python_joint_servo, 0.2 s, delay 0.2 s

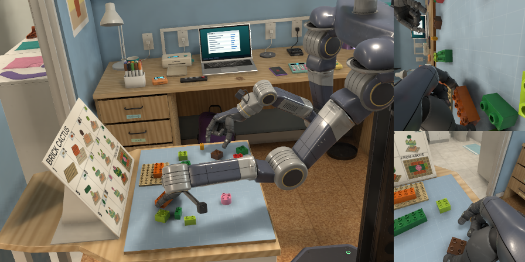R joints -23 2 -2 120 -22 -76 75, 470 -91 903, 39 43 -82, 75 -67 0, 36, tips 15 12 125, 15 82 125, 6 44 74, -10 40 66, -22 39 60. L joints 8 51 8 44 47 -94 -144, 642 151 860, 57 -32 -75, 50 86 1, 38, tips 15 -11 124, 15 -84 125, 6 -44 69, -10 -40 61, -21 -39 55. Torso joints 571. Base. Camera 518 1197 1606, 1 -89 -45, -100 3 -8
right.servo_j([-0.393, 0.030, -0.033, 2.088, -0.387, -1.334, 1.302])
right.gripper.move(0.036)
right.move_thumb(0.015, 0.012, 0.125)
right.move_index(0.015, 0.082, 0.125)
right.move_middle(0.006, 0.044, 0.074)
right.move_ring(-0.010, 0.040, 0.066)
right.move_little(-0.022, 0.039, 0.060)
left.servo_j([0.143, 0.890, 0.135, 0.760, 0.815, -1.645, -2.513])
left.gripper.move(0.038)
left.move_thumb(0.015, -0.011, 0.124)
left.move_index(0.015, -0.084, 0.125)
left.move_middle(0.006, -0.044, 0.069)
left.move_ring(-0.010, -0.040, 0.061)
left.move_little(-0.021, -0.039, 0.055)
torso.move(0.571)
base.move(0.000, 0.000, 0.000)

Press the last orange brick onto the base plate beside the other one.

right.move_index(0.015, 0.081, 0.125)
right.move_little(-0.021, 0.039, 0.059)
left.servo_j([0.117, 0.895, 0.138, 0.808, 0.812, -1.642, -2.443])
left.gripper.move(0.024)
left.move_thumb(0.016, -0.023, 0.123)
left.move_index(0.016, -0.073, 0.125)
left.move_middle(0.006, -0.044, 0.065)
left.move_ring(-0.010, -0.041, 0.057)
left.move_little(-0.021, -0.040, 0.053)
